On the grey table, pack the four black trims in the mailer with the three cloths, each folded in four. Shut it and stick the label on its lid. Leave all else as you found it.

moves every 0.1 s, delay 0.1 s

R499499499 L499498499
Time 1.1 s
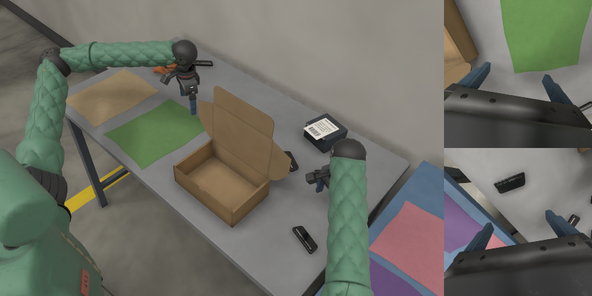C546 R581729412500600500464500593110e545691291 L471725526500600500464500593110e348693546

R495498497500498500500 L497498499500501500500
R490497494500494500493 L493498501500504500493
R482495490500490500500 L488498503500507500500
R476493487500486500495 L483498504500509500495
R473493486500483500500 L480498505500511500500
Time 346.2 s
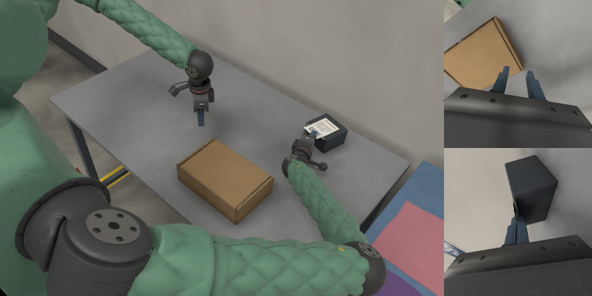C546 R589743506548510587494599492000e571688341 L484712489499600500490500600036e377606533

hold
hold
R499499498
R499497498
R498495498
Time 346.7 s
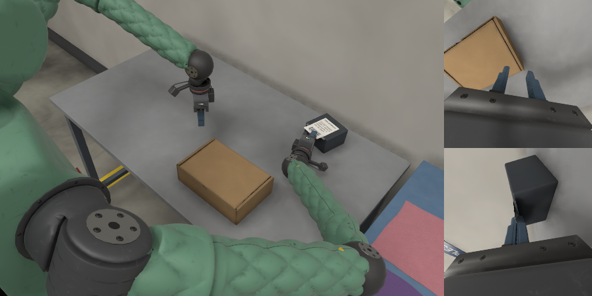C546 R589743506548510587494599492000e571688341 L484712489499600499490500600036e377606533

R498493498
R497493497
R497492497
R498493498
R498494498
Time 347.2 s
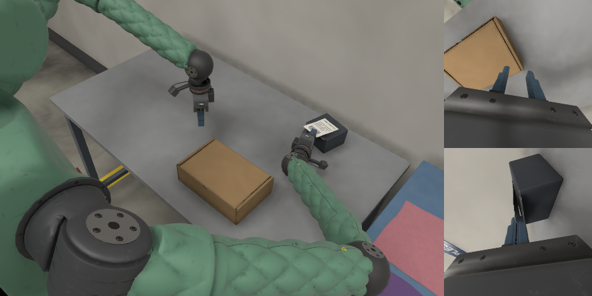C546 R588740505548511587494599491000e573686340 L484712489499600500490500600036e377606533

R497494498
R497493498
R498493498
R498493497
R497493497
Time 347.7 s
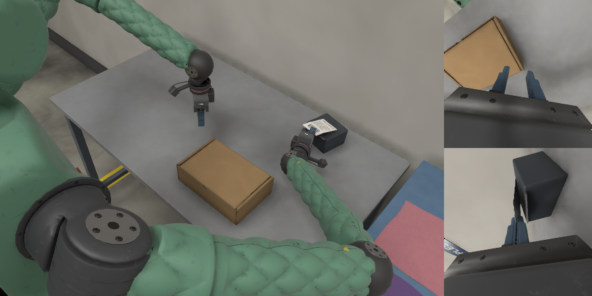C546 R587737505548511587494599490000e573685339 L484712489499600499490500600036e377606533

R497494497
R497494497
R497495497
R497496498e500497506
R498496499e499498507
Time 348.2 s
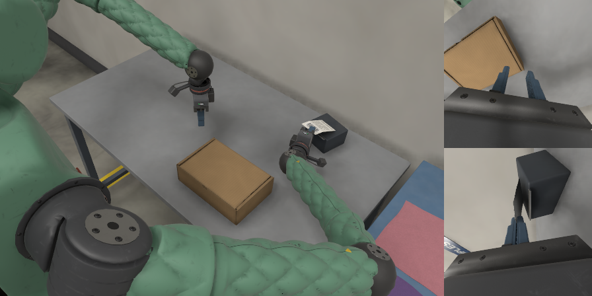C546 R586736504548511587495599490000e574684337 L484712489499600499490500600036e377606533

hold
hold
hold
R499499499
hold
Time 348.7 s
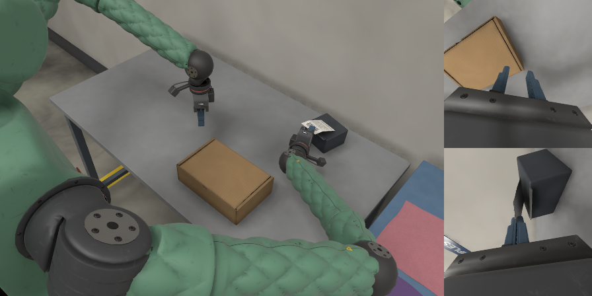C546 R586735504548511587495599490000e574683338 L484712489499600499490500600036e377606533

hold
R499499499
hold
hold
hold
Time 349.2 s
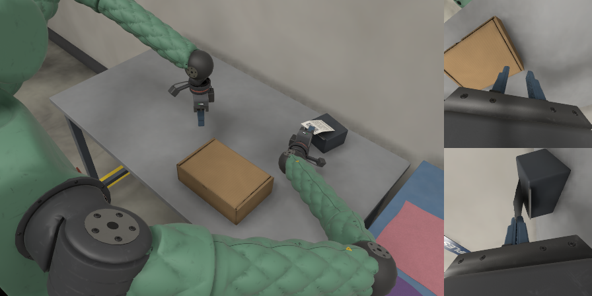C546 R585736504548511587494599490000e574684338 L484712489499600499490500600036e377606533

R499491498
R498483498
R497475497
R494471495e506486500
R490470491500499500500e507485497
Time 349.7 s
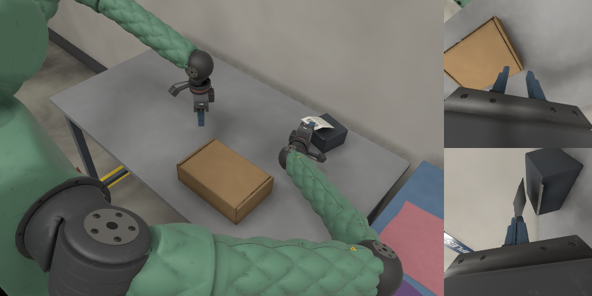C546 R584726503548511587494599490000e577679336 L484712489499600499490500600036e377606533

R485474488500498501500e506489493
R480480485500498501500e504494491
R478484482501498500500e503496490
R476489481501498500500e502498490
R475492481500498501500e501501490
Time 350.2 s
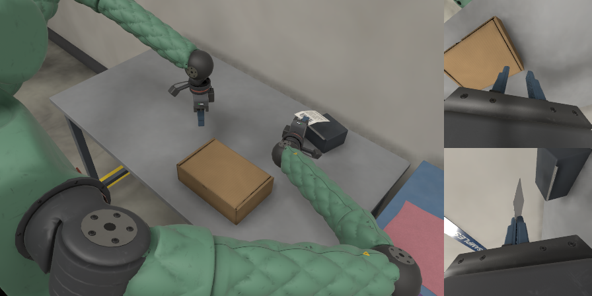C546 R573716494544511589494599490000e580673328 L484712489499600499490500600036e377606533

R474494481500497501500e500502491
R473495482501497500500e500502492
R473496482501497500500
R472497482500497501500
R472496482
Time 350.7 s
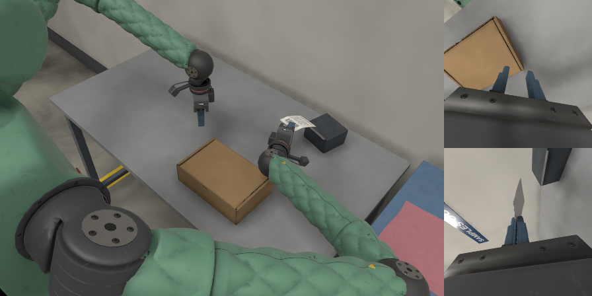C546 R558715484539512591493599490000e581674320 L484712489499600499490500600036e377606533

R473496483500498500500e499503495
R472497483500497500500e500502494
R472497483501497501500e499504495
R472498483501497501500e498505496
R472498483e498505496
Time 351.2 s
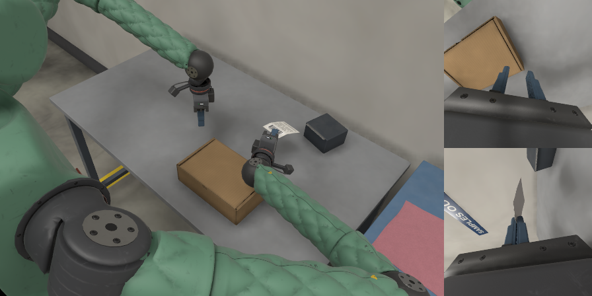C546 R543714475535512593492599490000e580675316 L484712489499600499490500600036e377607533

R472498483500498501500e498505497
R472499484500497501500e498506497
R471500484500497500500e497508497
R471499484501497500500e497507498
R471499484501497501500e497506499
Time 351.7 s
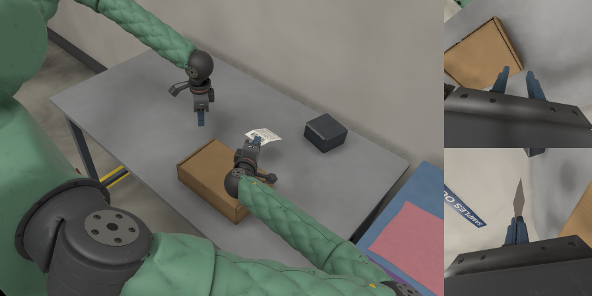C546 R528714466530512595492599490000e579678312 L484712489499600500490500600036e377606533

R471501484500497501500e497507499
R470502484500497501500e496509499
R471502485500497501500e496509500
R471502485501497500500e496509500
R471503484501497500500e495510500
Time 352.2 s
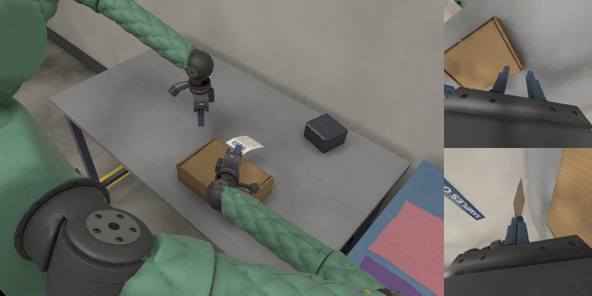C546 R512715458525512596491599490000e577683311 L484712489499600500490500600036e377607533

R472505484e495512500
R474507485500499500500e494513501
R479509487e494512501
R486506491
R492503495
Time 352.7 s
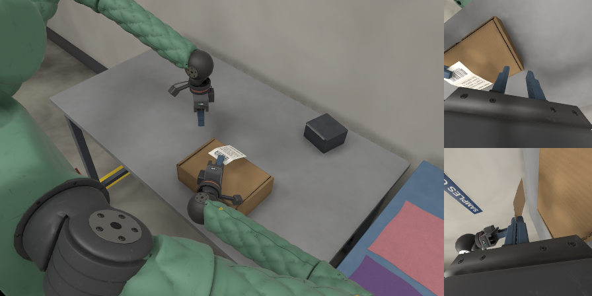C546 R501719451523512596491599490000e574688310 L484712489499600500490500600036e377607533

R497501498
hold
hold
R500501499 L502499497500498500500
R500504499 L506500495500497500500
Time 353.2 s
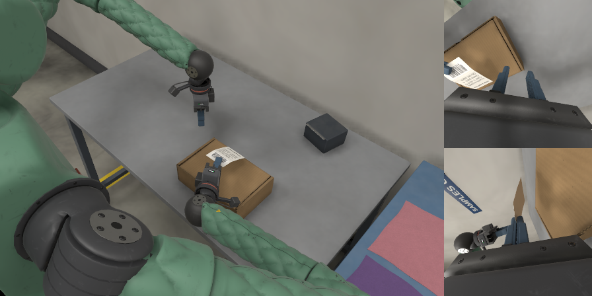C546 R500720451523512597491599490000e574690310 L484712488499600499489500599036e378607533

R500508499 L510502492500495500500
R500510500 L512503490500493500500
R500511500 L513504490500493500500
R500510499 L513504489501493499500
R499508499500500501500e500501502 L513503488501492499500
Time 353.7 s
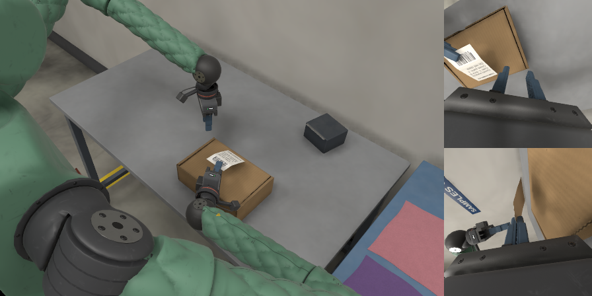C546 R500726451523512597491599490000e572693309 L491715484499600500478500597036e386608532

R499506499 L513503488500492500500e523504497
R499505500 L512505488500493500500e522504497
R500505499 L512506488500493500500e521505497
R500504499 L513506488500493500500
R499503499 L513505487500493499500
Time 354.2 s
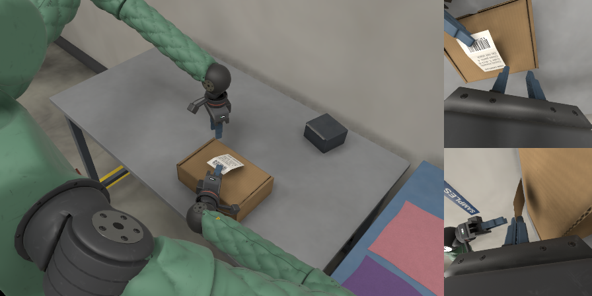C546 R500730451523512597490599490000e572694309 L499718478499600500464500593036e397610530

R498503500 L512506486500493499500
R498503500499500500500 L511508488500492500500
R499503499498500501500 L512509487500493500500
R499504499498500502500 L512510487500493500500
R498505498497500503500 L511512486501494499500e523510494
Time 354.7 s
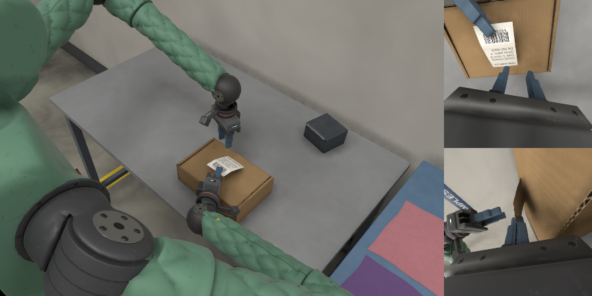C546 R500732451523514596489599488000e571695310 L505723471499600500453500588036e405613529

R497505497496500504500 L510513487501494499500e523511493
R497505497495500505500 L508514488500495500500e520513494
R496506498495500505500 L505514492500496500500
R497504499495499505500 L503512494
R497505499494499505500 L501511496
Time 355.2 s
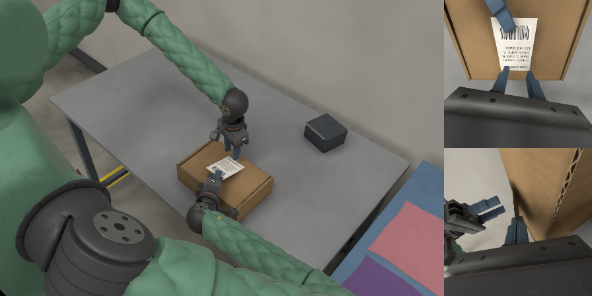C546 R499736450521525595479596479000e572694310 L510732465500600500444499583036e416619526

R498504499494500505500 L500509497
R498503499495500505500e504491506 L500508498
R499502500496500504500 L500506499
R499501500497500502500 L499503500
R499500500498500501500
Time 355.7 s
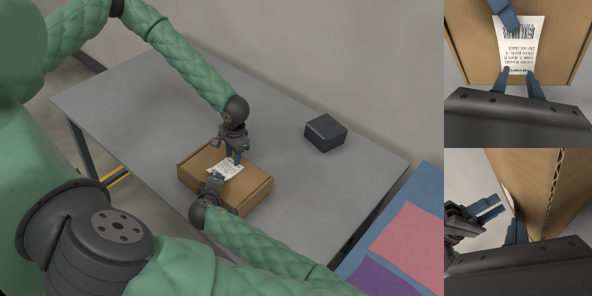C546 R499738450518535592472591471000e573690311 L511736465500600500444500583036e417622525

R499499500 L499499499
hold
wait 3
R498499501 L498499501
hold
L498499501
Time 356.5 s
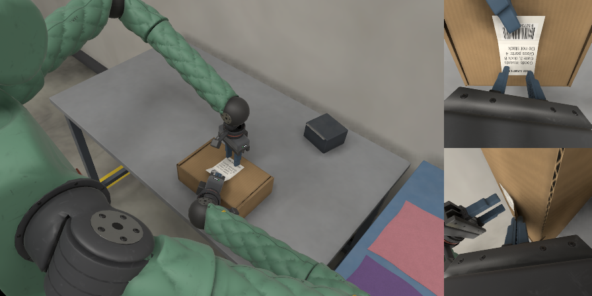C546 R499738450518535592471591471000e573690311 L511736465500600500444500583036e417622525

hold
hold
hold
hold
L499501500500499500500
L499503499
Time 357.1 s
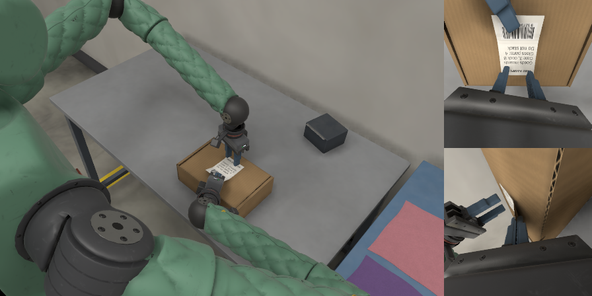C546 R499738450518535592471591471000e573690311 L511737465500600500444500583036e417622525

L498506499
L498508499
L499507500
L499504500499500499500
hold
